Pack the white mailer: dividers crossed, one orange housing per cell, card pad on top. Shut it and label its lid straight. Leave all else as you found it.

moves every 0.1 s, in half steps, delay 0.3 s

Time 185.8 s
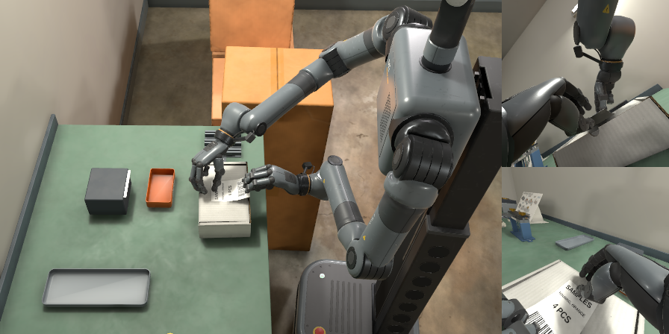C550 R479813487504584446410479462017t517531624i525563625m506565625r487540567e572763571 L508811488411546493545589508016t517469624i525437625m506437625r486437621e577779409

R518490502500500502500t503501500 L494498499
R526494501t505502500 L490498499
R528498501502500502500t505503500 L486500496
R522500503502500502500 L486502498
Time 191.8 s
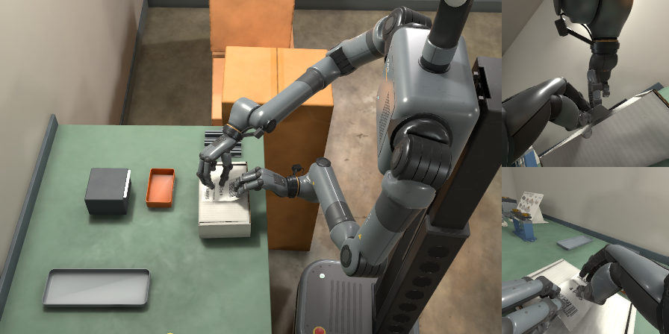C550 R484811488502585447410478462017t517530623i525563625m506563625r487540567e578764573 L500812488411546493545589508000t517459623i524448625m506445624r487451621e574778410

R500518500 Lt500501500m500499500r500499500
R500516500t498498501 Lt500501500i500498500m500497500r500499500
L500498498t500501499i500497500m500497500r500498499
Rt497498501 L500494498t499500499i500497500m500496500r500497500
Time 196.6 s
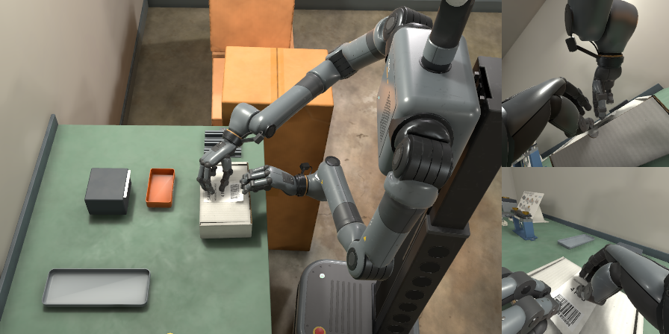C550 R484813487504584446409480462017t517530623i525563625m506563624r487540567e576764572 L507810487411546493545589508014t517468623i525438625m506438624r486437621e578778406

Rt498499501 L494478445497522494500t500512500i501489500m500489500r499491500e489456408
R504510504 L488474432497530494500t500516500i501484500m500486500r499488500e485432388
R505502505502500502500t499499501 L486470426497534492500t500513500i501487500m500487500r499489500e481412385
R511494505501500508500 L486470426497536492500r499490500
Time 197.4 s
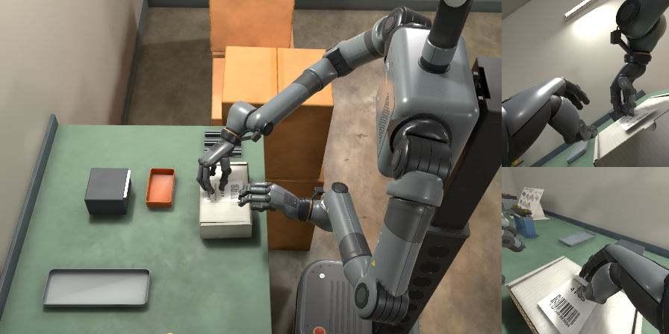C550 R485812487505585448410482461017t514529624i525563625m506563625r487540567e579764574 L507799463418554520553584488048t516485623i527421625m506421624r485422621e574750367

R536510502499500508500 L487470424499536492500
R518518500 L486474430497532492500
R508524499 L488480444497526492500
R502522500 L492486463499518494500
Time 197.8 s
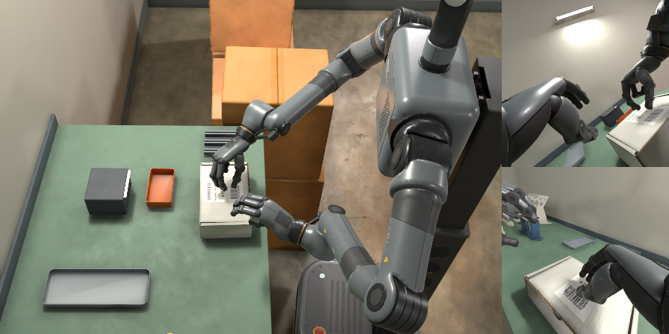C550 R495811488498585447411474462017t516530624i525563625m506563625r487540567e590767576 L505792448430560540553580472049t516486623i527420625m506420624r484420621e574722355

R502516500 L496494483500508498500
R502516500 L498500496
hold
R500506502t498496501
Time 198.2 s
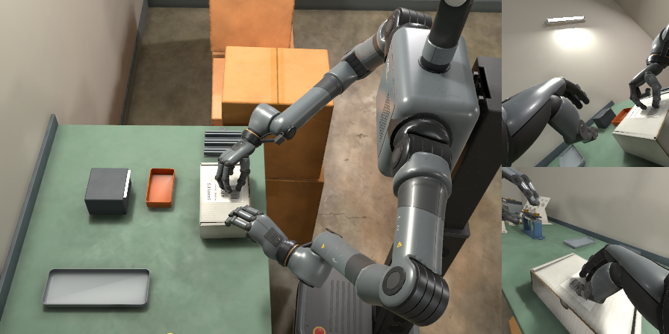C550 R497813488497585447412473462014t518532623i525563625m506563625r487540567e591767575 L504788437441564550551577461049t516486623i527420625m506420624r484420621e575710354

R500488514
R501466526500502502500t497490501i500504500m500504500 L498500500
R504450535501510506500t499488500i501510500m500510500
R509448541503520510500t500486500i501514500m500515500
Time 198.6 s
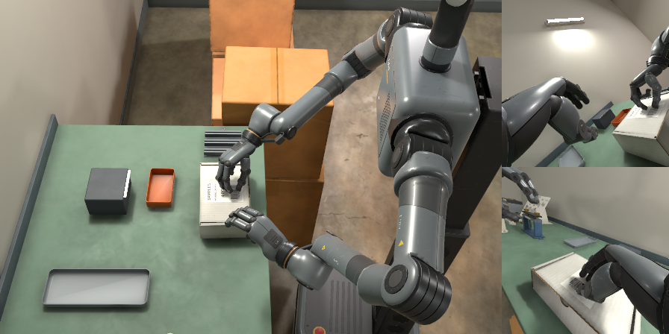C550 R497813489497585447412473462014t518533623i525563625m506563625r487540567e591767577 L504788437441564550551577462049t516486623i527420625m506420624r484420621e575710353

R515450548502528514500t501488500i501513500m500513500
R518454554504530519500
R519464561504532519500
R523474565504532517500
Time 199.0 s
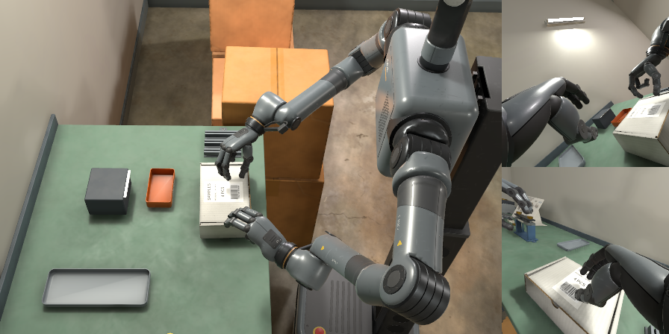C550 R498803497487585449410469471039t516519624i526574625m506575625r487540567e604768577 L504788437441564550551577462049t516486623i527420625m506420624r484420621e575710353

R528484572504532517500
R531494576504532519500
R535504581506532519500
R537508581510530517500
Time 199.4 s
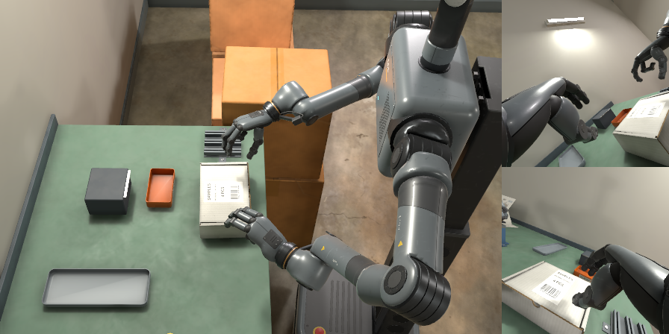C550 R502796511465583457410457491050t517513624i527580625m506580625r487540567e626772567 L504788437441564550551577462049t516486623i527420625m506420624r484420621e575710353

R537506581516530514500
R534502572517528508500
R526500555511524505500
R516500536505518505500
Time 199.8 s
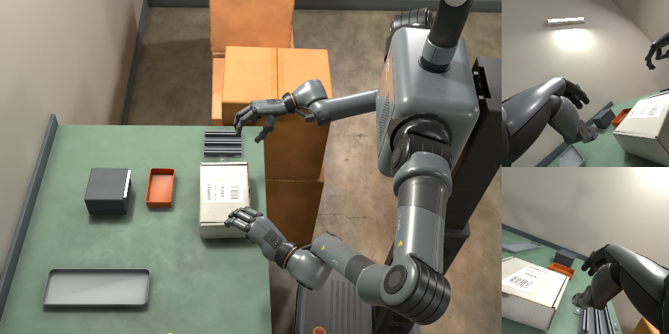C550 R509796529446579472416446509050t517513624i527580625m506580625r487540567e645770550 L504788437441564550551577462049t516486623i527420625m506420624r484420621e575710353

R506500517
R502502504502502500500
hold
hold
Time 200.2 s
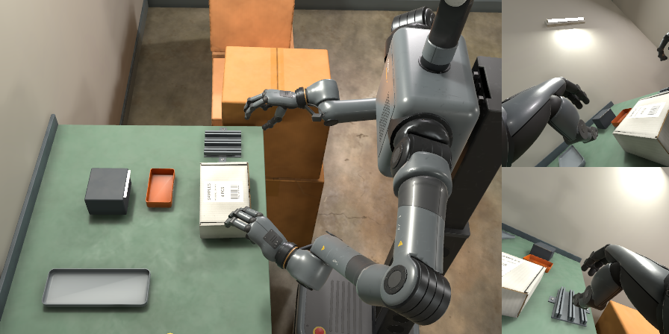C550 R514795540439578487421442518050t517513624i527580625m506580625r487540567e650769538 L504788437441564550551577462049t516486623i527420625m506420624r484420621e575710353

hold
hold
R498498498 L502498500
hold
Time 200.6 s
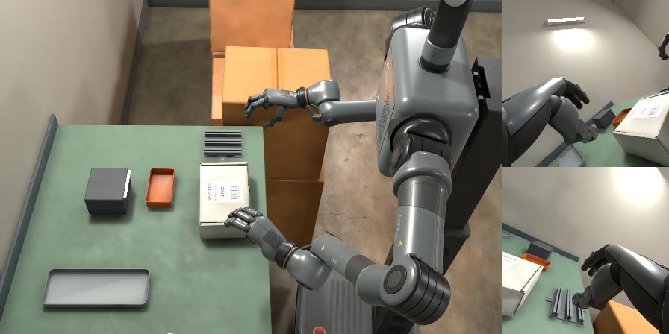C550 R514796541439579488421441517050t517513624i527580625m506580625r487540567e650769538 L504788437441564550551577462049t516486623i527420625m506420624r484420621e575710353

L502498500
hold
hold
hold
hold
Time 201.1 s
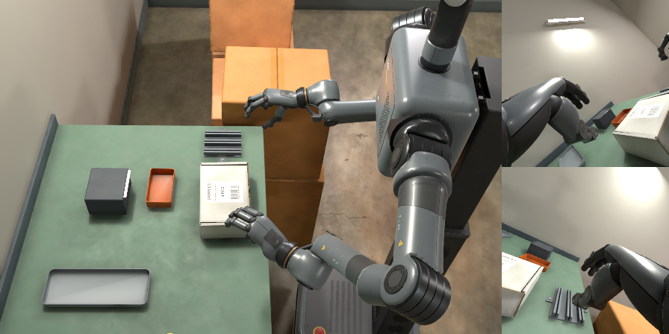C550 R514795540439579488421441517050t517513624i527580625m506580625r487540567e650769538 L504788437441564550551577462049t516486623i527420625m506420624r484420621e575709353

hold
hold
hold
hold
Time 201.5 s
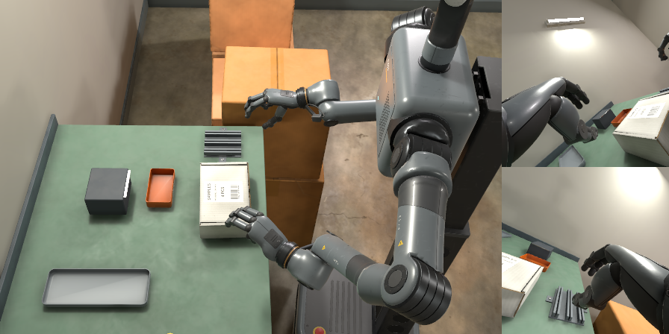C550 R514795540439579488421441517050t517513624i527580625m506580625r487540567e650769538 L504788437441564550551577462049t516486623i527420625m506420624r484420621e575709353

hold
hold
hold
hold
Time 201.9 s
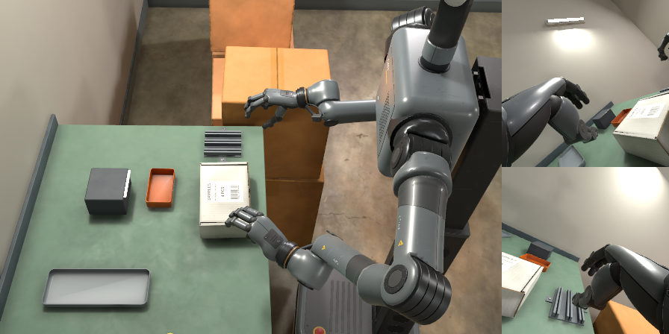C550 R514795540439579488421441517050t517513624i527580625m506580625r487540567e650769538 L504788437441564550551577462049t516486623i527420625m506420624r484420621e575709353

done
